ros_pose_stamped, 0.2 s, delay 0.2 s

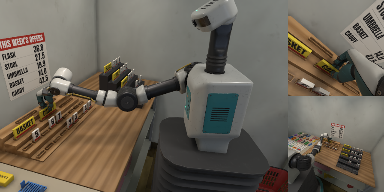R 757 -168 103, 5 -12 -99, 98 -18 7, 6, tips 15 34 125, 24 55 126, 7 55 126, -10 40 66, -21 39 60. Base. Camera 253 622 619, 2 -90 -44, -99 -6 9
pose: {position: {x: 0.7569, y: -0.1684, z: 0.1029}, orientation: {x: 0.766, y: 0.639, z: -0.018, w: 0.060}}
gripper: {position: 0.0058}
thumb: {thumb_x: 0.0154, thumb_y: 0.0343, thumb_z: 0.1249}
index: {index_x: 0.0237, index_y: 0.0554, index_z: 0.1255}
middle: {middle_x: 0.0066, middle_y: 0.0548, middle_z: 0.1260}
ring: {ring_x: -0.0100, ring_y: 0.0399, ring_z: 0.0658}
little: {little_x: -0.0215, little_y: 0.0388, little_z: 0.0596}
base: {forward: 0.0000, left: 0.0000, turn_left: 0.000}

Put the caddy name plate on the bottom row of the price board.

pose: {position: {x: 0.7567, y: -0.1688, z: 0.1105}, orientation: {x: 0.766, y: 0.639, z: -0.018, w: 0.060}}
gripper: {position: 0.0003}
thumb: {thumb_x: 0.0159, thumb_y: 0.0454, thumb_z: 0.1215}
index: {index_x: 0.0231, index_y: 0.0515, index_z: 0.1244}
middle: {middle_x: 0.0057, middle_y: 0.0493, middle_z: 0.1238}
ring: {ring_x: -0.0100, ring_y: 0.0399, ring_z: 0.0638}
little: {little_x: -0.0210, little_y: 0.0388, little_z: 0.0576}
base: {forward: -0.0002, left: 0.0003, turn_left: 0.000}
